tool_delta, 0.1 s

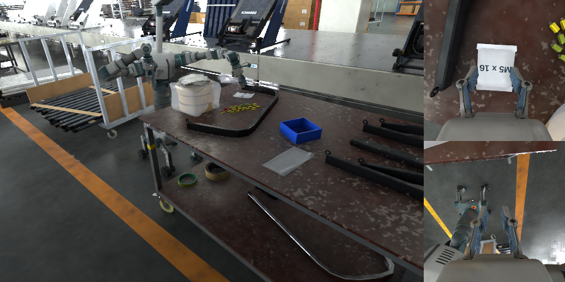R -445 543 1865, 0 100 0, -75 0 -66, 28. L 208 639 1974, 38 91 -15, -37 0 -93, 65. Base. Camera 1522, -2 49 87, 100 5 0

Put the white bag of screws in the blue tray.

R500500500 L483503522500500501500 B500500500
